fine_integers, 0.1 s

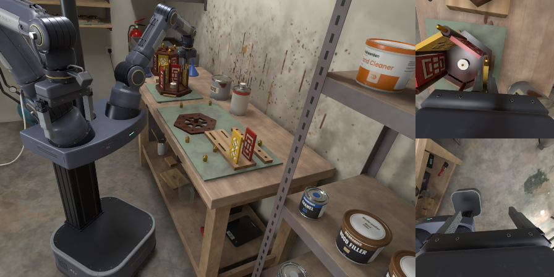R 330 -330 1187, 0 0 -100, 0 -100 0, 110. L 33 744 1043, -11 9 -99, 62 79 0, 7. Base. Camera 897 -729 1546, -35 79 -51, 89 45 10
32961,-32950,118744,31411,-21,-16,11000,3294,74442,104293,-9813,-28474,-709,714,0,0,0

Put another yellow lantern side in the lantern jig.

32957,-32965,118738,31420,-21,-8,11000,3330,74400,104250,-9818,-28472,-712,10,2,0,-3
